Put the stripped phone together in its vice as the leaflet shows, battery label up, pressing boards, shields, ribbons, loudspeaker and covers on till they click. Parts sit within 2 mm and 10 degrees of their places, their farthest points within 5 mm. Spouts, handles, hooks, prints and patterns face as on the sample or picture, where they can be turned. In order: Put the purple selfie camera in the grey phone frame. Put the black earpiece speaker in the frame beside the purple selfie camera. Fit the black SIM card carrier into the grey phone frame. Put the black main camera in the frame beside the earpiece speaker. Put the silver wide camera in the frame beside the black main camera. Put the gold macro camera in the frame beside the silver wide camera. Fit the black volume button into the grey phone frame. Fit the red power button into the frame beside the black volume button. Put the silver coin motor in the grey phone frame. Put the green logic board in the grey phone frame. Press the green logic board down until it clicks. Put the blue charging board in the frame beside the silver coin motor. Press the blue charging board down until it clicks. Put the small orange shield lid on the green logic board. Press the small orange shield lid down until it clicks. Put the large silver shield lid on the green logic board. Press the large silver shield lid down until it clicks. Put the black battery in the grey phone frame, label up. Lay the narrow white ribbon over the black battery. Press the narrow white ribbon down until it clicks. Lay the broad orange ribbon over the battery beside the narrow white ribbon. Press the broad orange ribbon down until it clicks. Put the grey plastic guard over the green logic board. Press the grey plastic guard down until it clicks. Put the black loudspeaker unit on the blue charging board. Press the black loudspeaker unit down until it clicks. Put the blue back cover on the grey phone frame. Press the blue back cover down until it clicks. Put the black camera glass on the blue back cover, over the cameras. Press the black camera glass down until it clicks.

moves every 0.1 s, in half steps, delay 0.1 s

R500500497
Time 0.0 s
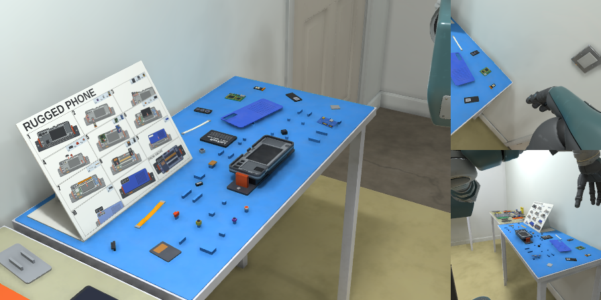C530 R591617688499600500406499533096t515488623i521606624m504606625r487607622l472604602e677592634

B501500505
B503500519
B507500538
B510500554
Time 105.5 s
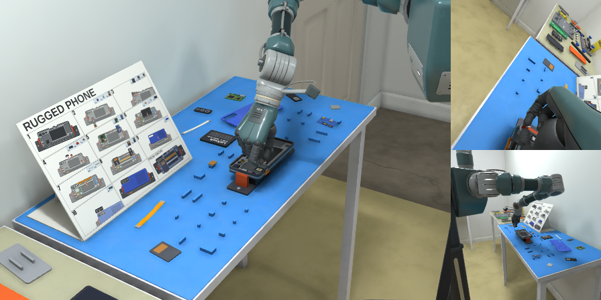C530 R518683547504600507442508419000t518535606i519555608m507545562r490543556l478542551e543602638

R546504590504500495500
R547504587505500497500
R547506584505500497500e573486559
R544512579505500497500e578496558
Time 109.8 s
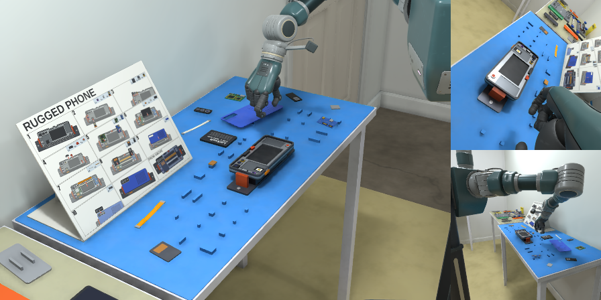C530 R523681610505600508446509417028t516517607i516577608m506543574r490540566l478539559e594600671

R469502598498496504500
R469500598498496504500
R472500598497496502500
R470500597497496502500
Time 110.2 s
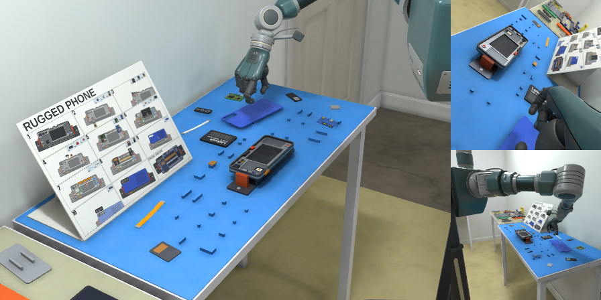C530 R516681631502600505448505415028t516517607i516577608m506543574r490540566l478539559e598602672

R469502598497496502500
R469500598498496504500
R469504598498496504500e460504492
R470510597497496502500e446506486
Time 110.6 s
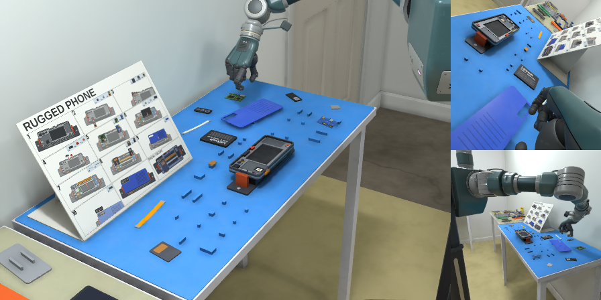C530 R509681652501600502450502413028t516517607i516577608m506543574r490540566l478539559e594603671

R474530584
R480558565500498503500
R487576544e454562476
R493574525e465564478
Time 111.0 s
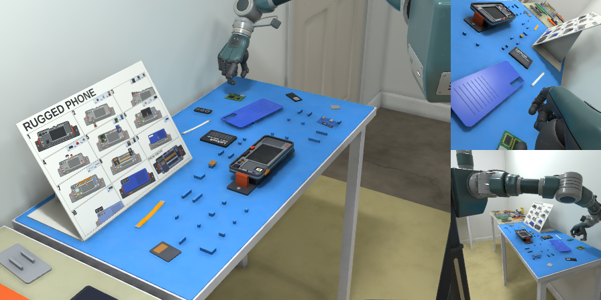C530 R504688670499600499452499412028t516517607i516577608m506543574r490540566l478539559e582607668

R501554512e480546485
R501522504
hold
hold
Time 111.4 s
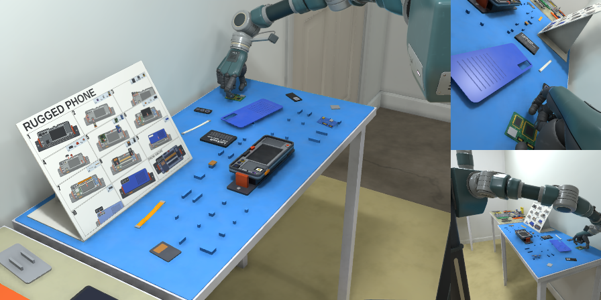C530 R503699673499600499452499412028t516517607i516577608m506543574r490540566l478539559e577617664

hold
hold
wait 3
R500506497
R498512497
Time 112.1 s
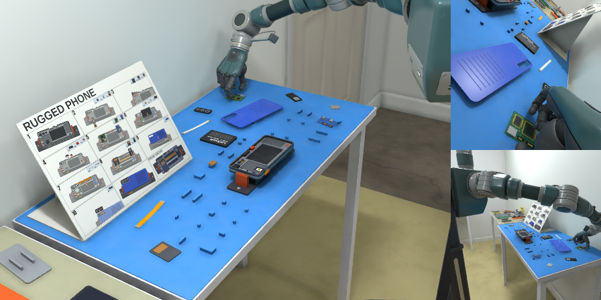C530 R502699673499600499452499412028t516517607i516577608m506543574r490540566l478539559e577617664

R498518497
R500518497e495518493
R502512496e498514497
Re497506500
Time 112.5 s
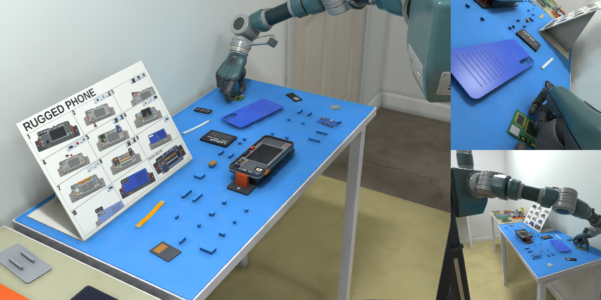C530 R502702673499600499452499412028t516517607i516577608m506543574r490540566l478539559e576619663

R502504499
hold
Rt500503500i500497500
Rt500505500i500495500
hold
Rt501503500i501495500
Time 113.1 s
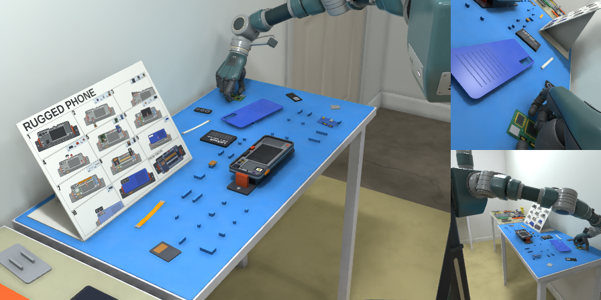C530 R502702673499600499452499412023t516520606i516573607m506543574r490540566l478539559e576620663

Rt501502500i501495500
Rt500498500i500499500
Rt500503499i500496499m500500498r500501499l501500499
Rt500507498i501493497m500500497r500500497l501500497
Rt500509498i501492497m500500497
Rt501509498i502490497m500500497r500500497l501500497
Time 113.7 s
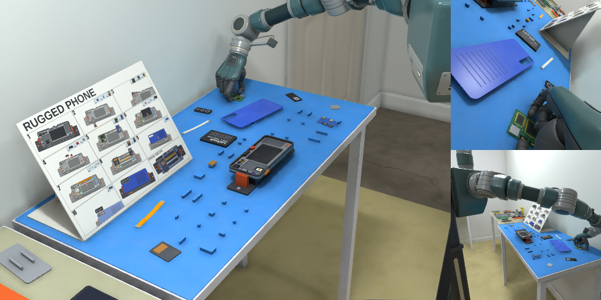C530 R502702673499600499452499412022t516521606i517571607m506543572r490540565l479539558e576620663

Rt501510498m500500497r500500497
Rm500500497r500500497l500500498
Rm500500497r500500497l500500498
R503498498
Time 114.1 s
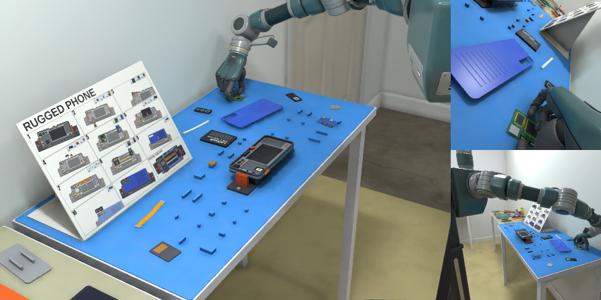C530 R502702673499600499452499412022t517521607i517571607m506543568r491540561l479539555e576620663

R505472494m500500497r500501497l500501498
R506440488
R508416470
R510416449t501510496m500501498r499501499l500501499
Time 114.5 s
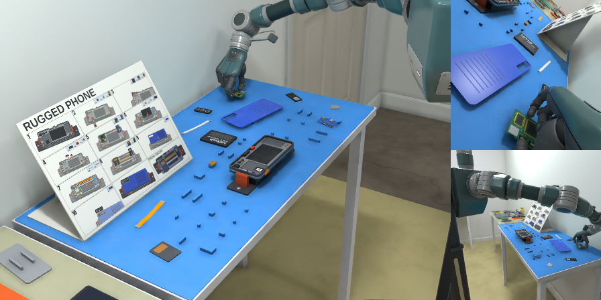C530 R502696672499600500452499412021t517521607i517571608m506544565r491541558l479540553e579616665

R511442421
R510474400497502500500
R510492385497504500500t500510497m500501499r500501499l500501499
R511498384e516488506
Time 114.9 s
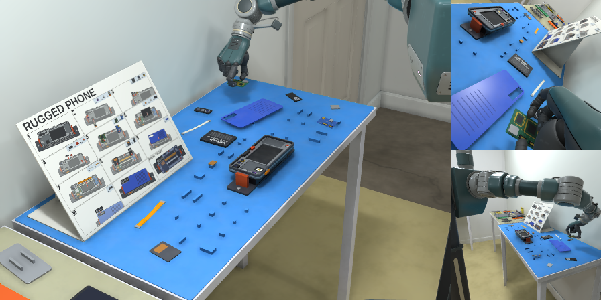C530 R504684657499600499451499413022t517521607i517571608m506545563r490541557l478541552e589609670

R511500384500502500500e507488503
R510500385500502500500
R511500387500502500500
R511500387500504500500
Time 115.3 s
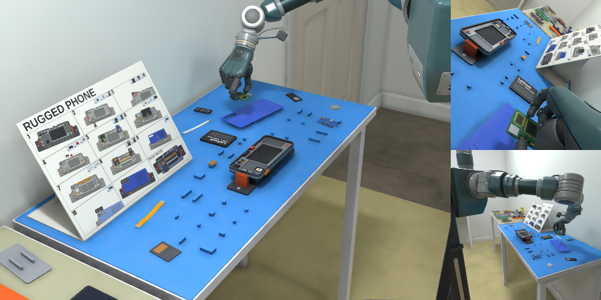C530 R506683633499600499450499414022t517521607i517571608m506545562r490542556l478542551e591607670

R511502384
R510502385e463496489
R511500387500502500500
R511498387500504500500
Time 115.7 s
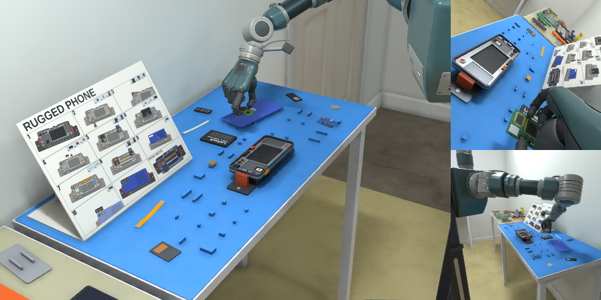C530 R508683609499600500448499414022t517521607i517571608m506545562r490542556l478542551e586607669

R513500386
R510502385500504500500
R508502387500504500500
R511502387498504501500e432510460
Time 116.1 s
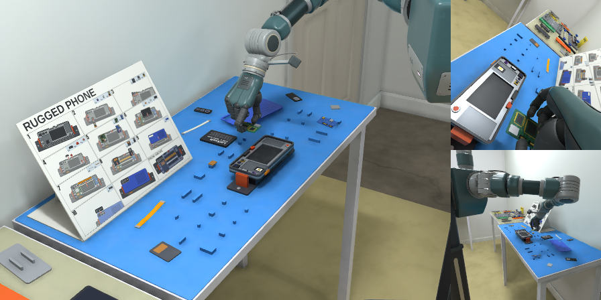C530 R510683586499600500446499416022t517521607i517571608m506545562r490542556l478542551e574608664

R511504387498504501500e431514454
R512512391500504500500
R508526414
R506536439
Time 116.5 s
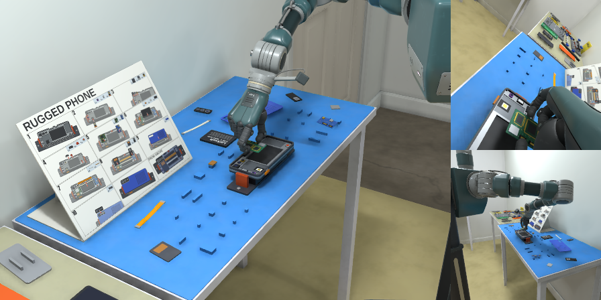C530 R512684562499600499444499417022t517521607i517571608m506545562r490542556l478542551e559611654

R504528470
R502512489
hold
hold
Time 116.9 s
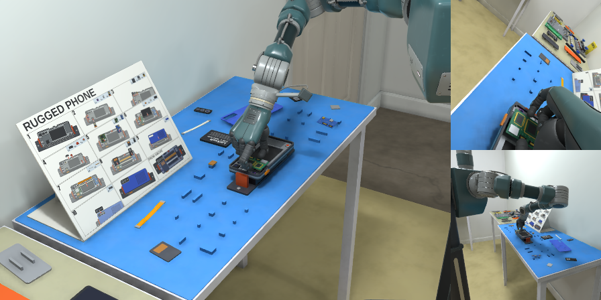C530 R512689554499600499444499417022t517521607i517571608m506545562r490542556l478542551e554616649

hold
hold
R503504500
hold
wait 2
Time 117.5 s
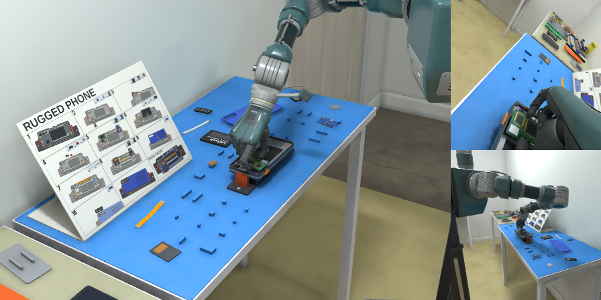C530 R513689554499600499444499417022t517521607i517571608m506545562r490542556l478542551e554617649

R500502497
R500506497500498500500
R500508497
R502508499
R502506499
R502504499
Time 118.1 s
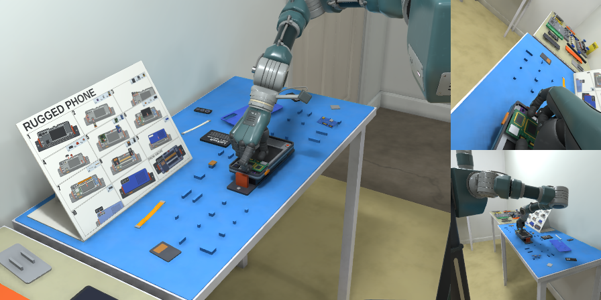C530 R512690554499600499445499417022t517521607i517571608m506545562r490542556l478542551e554617649

hold
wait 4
Rt500505498i501495498
Rt500499500i500499500
Ri500501500
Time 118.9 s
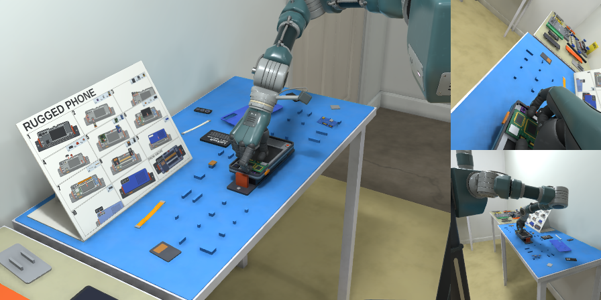C530 R512691554499600499445499417022t517521607i518571608m506545562r490542556l478542551e554617649

Rt500498500i500502500
Rt499497500i499504500m500499502r500499502l500499501
Rt499498500m500499505r500497503l500500503
Rm500500506r500499505l500499504
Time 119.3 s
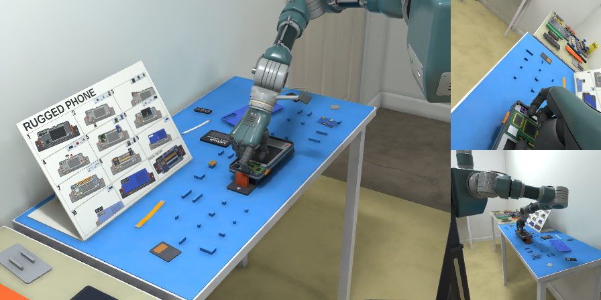C530 R512691554499600499445499417026t517518607i517574608m506545564r490541557l478541552e554617649

Rm500500506r500500504
R502494499m500499505r500500503
R502480499497500502500r500500502l500500502
R503472500490500507500m500499502r500500502
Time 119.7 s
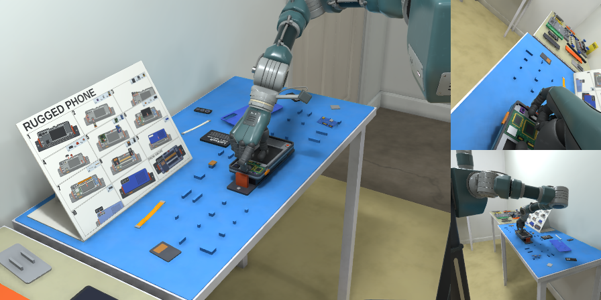C530 R512690554499600499445498417026t516518607i517575608m506544571r490540562l478541555e554617649

R505474507482500513500m500500502r500500502
R506480508479500515500r500500502l500500501
R505486507479500515500t500501500r500500503l501498503
R504492502485500510500m500500501r500500502
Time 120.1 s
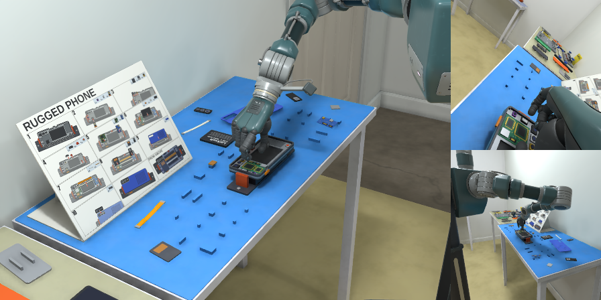C530 R513684555490599486446483418026t516518607i517575608m506543573r490540564l478541557e561617654

R503498500492500506500l501500501
Rl500500501
hold
hold
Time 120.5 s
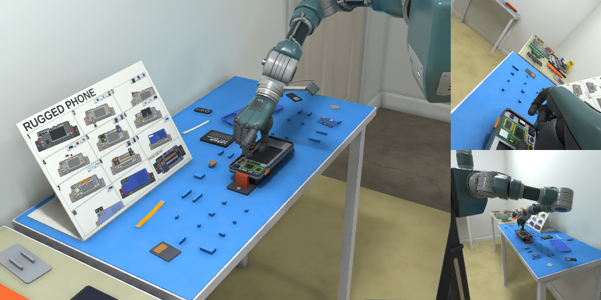C530 R513683556487597481446476419025t516519607i517575608m506543574r490540566l478539560e565619657

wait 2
Rt513506503i500507502m500500506r500500501
Rt537525501i501532507m498511531r499500517l500499504
Rt549545490i504549502m497553550r496527548l497508529
Rt537559475i507551490m498597527r493579545l487543543
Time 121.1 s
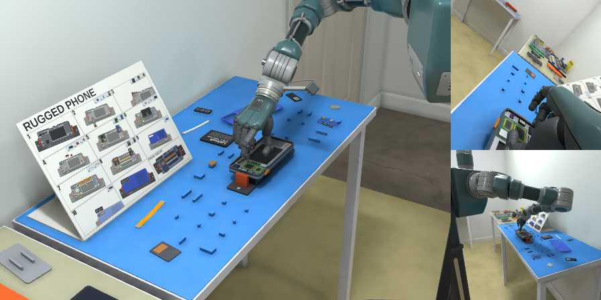C530 R513683556487597481446477419024t543533611i516597615m505548597r490539578l479538564e565619657

Rt508559466i508531487m500595492r494597513l480578521
Rt489541474i506514490r496573483l485568498
Rt489520487i503506494m501511492r500523488l495531489
Rt494503500i498493507m500492507r500503497l499508494
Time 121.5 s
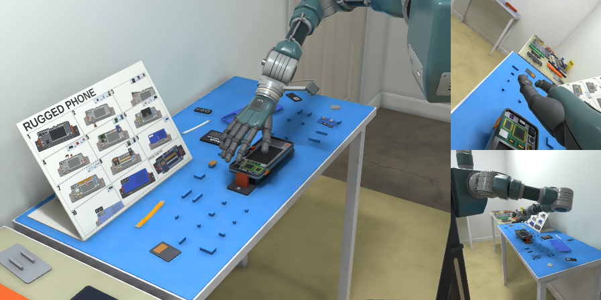C530 R513683556487597481446477419030t563599576i525639602m504650605r483638604l460613594e565619657

Rt496486510i492463524m499452521r501480511l500495503
Rt488471514i491430527m500411499r504432510l506464512
Rt476460507i495427514m502413466r506409476l515430493
Rt469459496i500447500m503449450r506431451l516435465
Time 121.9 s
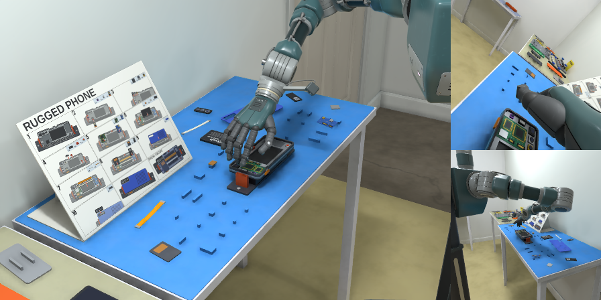C530 R513683556487597481446477419000t551581588i516587628m503573619r486587619l465590603e565619657

Rt477471494i501474496m502485467r503473459l504465461
Rt486484494i500491498l505492477
Rt494494499i500495499m500499497r500500494l503500494
R502502499t497498499m500500499r500501495l502500495
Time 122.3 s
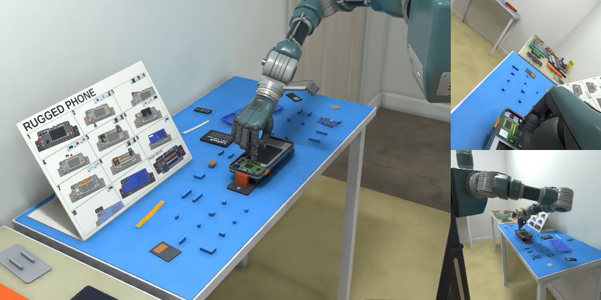C530 R513683556487597481446476419000t523546581i517550625m506544575r490539571l477538564e565619657

R502512499t498499499l501501496
R502524499
R502526496
R502522496
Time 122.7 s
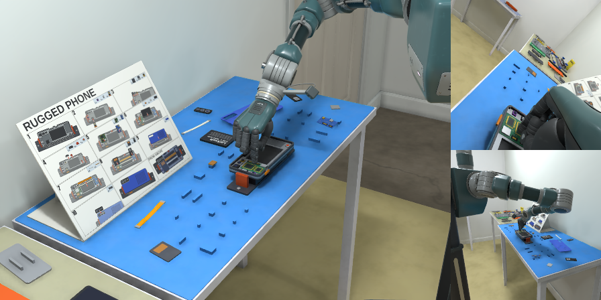C530 R513686556487597481446476419000t521544581i517548624m506544575r490540566l478539560e565620657

R502522499i500498500
R503530500502500499500i500498500
R503536500i500501500
R504540502i499503501
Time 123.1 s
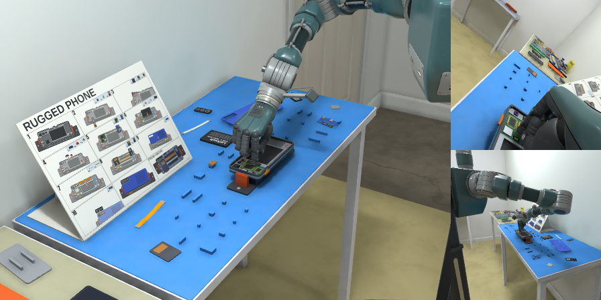C530 R512687555486597479447475419000t521544580i518545623m506544575r490540566l478539560e565622656

Ri499505502
R508542504
Ri499506502
R505538504i499507502
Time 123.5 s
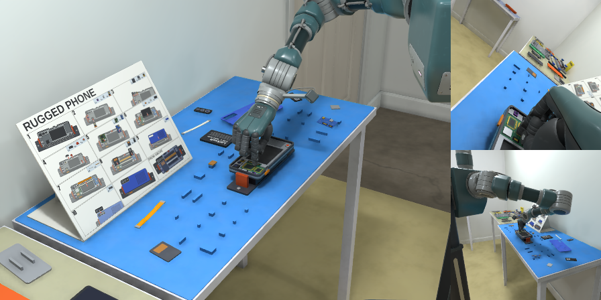C530 R512687555485597479447474419000t521544580i518544623m506544575r490540566l478539560e565622656

R505518504i499506502
R504498502i499509503
R502482499i499506502e495476503
R500472497e495474503
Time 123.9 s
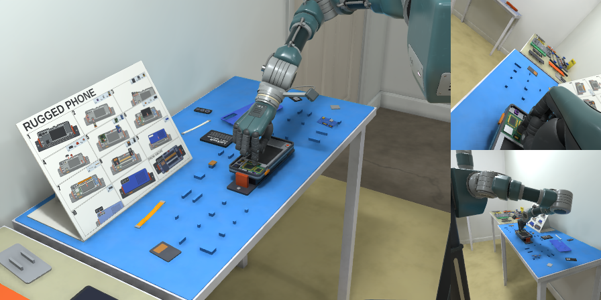C530 R513687556487597481446477419000t521544580i517550625m506544575r490540566l478539560e565621656

R503480498i500498499
Ri500497499
R502498499i500497499
hold
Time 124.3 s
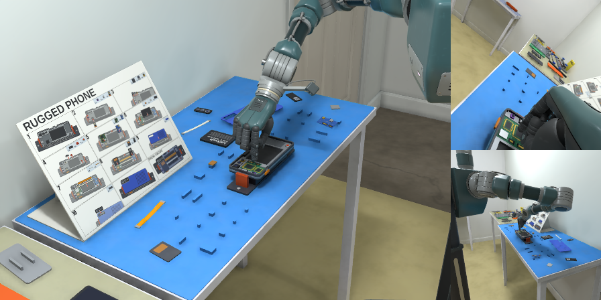C530 R513683556487597481446477419000t521544580i517549625m506544575r490540566l478539560e564618657

R503498500i500499500
R509482513
R520466528498502501500
R539470551495506503500
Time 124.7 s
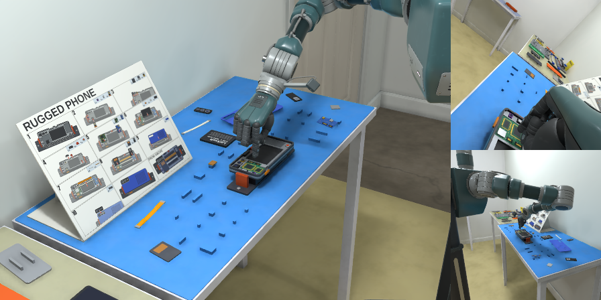C530 R514680558487597481446477419000t521544580i517548625m506544575r490540566l478539560e565617658

R557486570493508505500
R565498582493508505500
R564502580493508505500
R564504580493508505500
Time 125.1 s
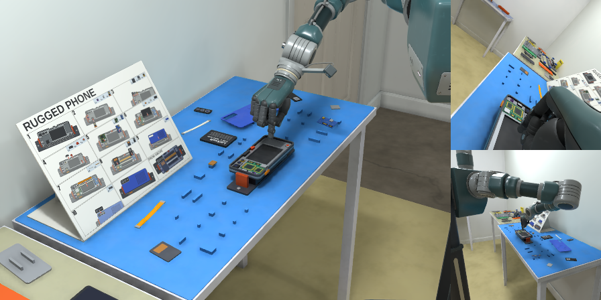C530 R525677573482596477443471423000t521544580i517547624m506544575r490540566l478539560e585612668

R561504577493508505500
R548502557495506503500
R531502534497504502500
R522504524497502502500
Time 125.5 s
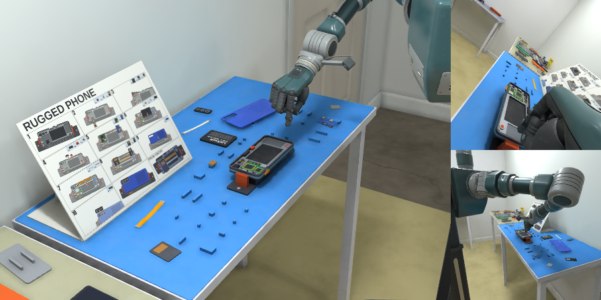C530 R536677587478594474440466428000t521544580i517547624m506544575r490540566l478539560e608606673

R522504524498502501500
R523504525498502501500
R523502525498502501500
R526502533497504502500
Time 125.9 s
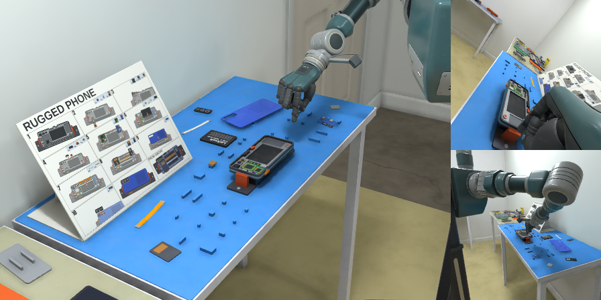C530 R540678593476593473439464430000t521544580i517547624m506544575r490540566l478539560e617603673

R528502536496504505500
R531500537496504505500
R537502542495504503500
R549502559493506505500
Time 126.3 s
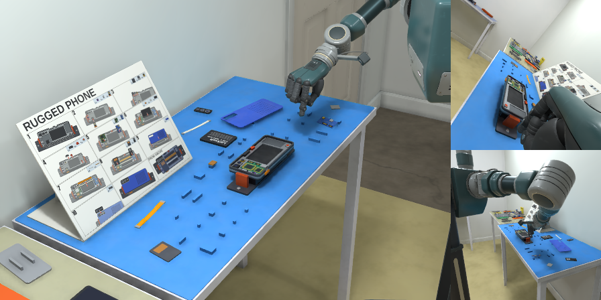C530 R546678601473592472437461433000t521544580i517547624m506544575r490540566l478539560e632605670

R558502572493506507500
R563506578493508507500
R560518575493508505500
R549542563495506503500
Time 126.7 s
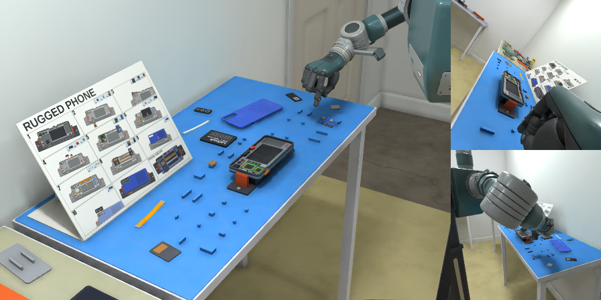C530 R558678617467589469436454438000t521544580i517547624m506544575r490540566l478539560e659613658

R536562548
R521568529500502500500
R512556514
R505532504
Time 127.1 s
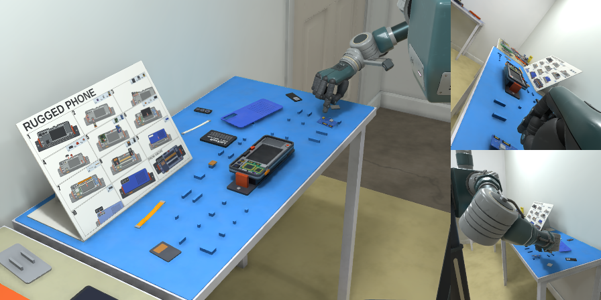C530 R565690626465588468435452441000t521544580i517547624m506544575r490540566l478539560e667621650

hold
hold
hold
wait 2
R496502498
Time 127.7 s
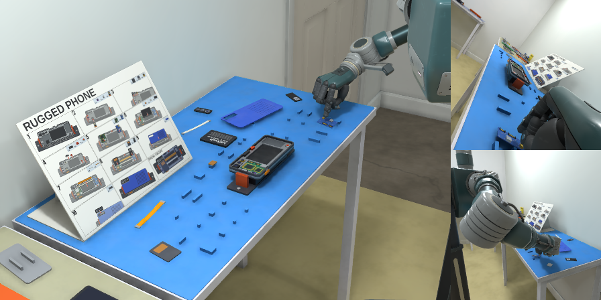C530 R565692626465588468435453441000t521544580i517547624m506544575r490540566l478539560e666623649

hold
R499502498
hold
hold
R500512503
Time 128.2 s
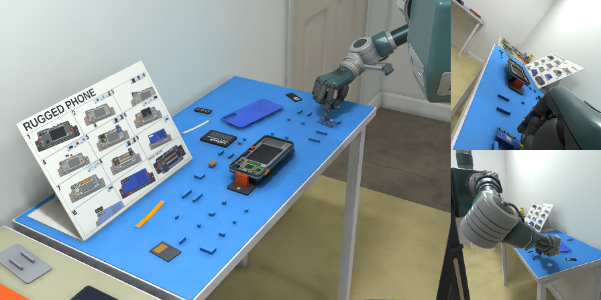C530 R565693626465588468435453441000t521544580i517547624m506544575r490540566l478539560e666623650

R501522504
R501522504501498502500e511552468
R500522500500498500500e519588437
R494520499e507574451
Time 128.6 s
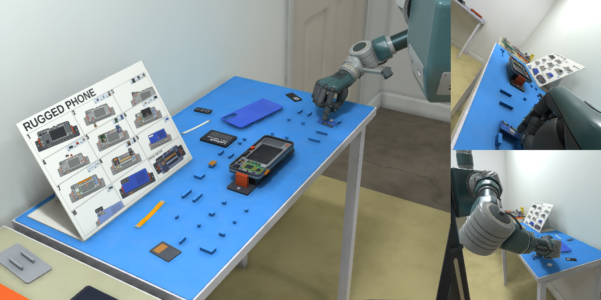C530 R565696628464588468436452440000t521544580i517547624m506544575r490540566l478539560e667628647

R487516502e492536486
R485512506e488516504
R481512508e487518502
R480510507i500501500e487518499
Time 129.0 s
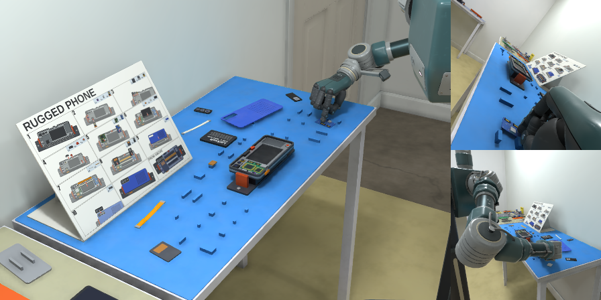C530 R563698628465588468435452440000t521544580i517548625m506544575r490540566l478539560e667638641

R485508506e487516499
R485508506e489518498
R485506506e489518498
R485506506e489518498
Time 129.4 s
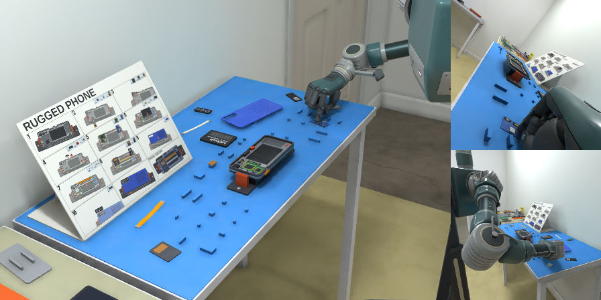C530 R560698630465588468435452440000t521544580i517548624m506544575r490540566l478539560e664642641

R486506508e490514500
R491498504e495498506
R497488502e500480514
R499474498i500501500e503466522
